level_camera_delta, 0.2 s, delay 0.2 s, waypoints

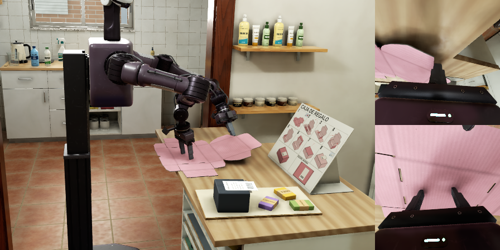R 22 691 1843, 17 98 9, -48 0 87, 69. L 259 656 2065, 37 79 -49, 84 -6 53, 0. Base. Camera 1583, 1 29 96, 100 -4 0

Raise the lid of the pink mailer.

R504510500500501499501 L487466496488495518500 B500500500
